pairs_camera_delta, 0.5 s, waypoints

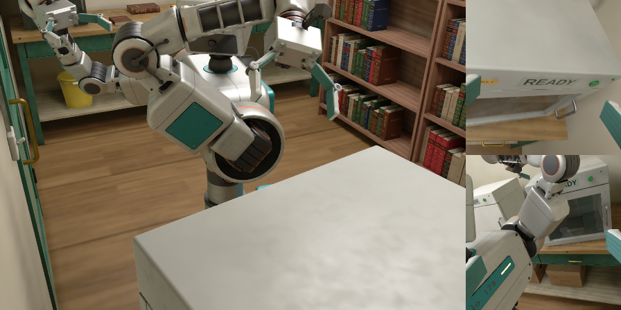R -396 -325 1311, 71 49 -50, -70 41 -59, 144. L 114 -84 874, -2 89 -45, -93 -18 -32, 144. Camera 1801, 0 -88 -48

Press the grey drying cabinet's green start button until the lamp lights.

L: position x=-23 y=+9 z=+1 rotation rx=+2.1 ry=-1.5 rz=-2.6 grip=-41
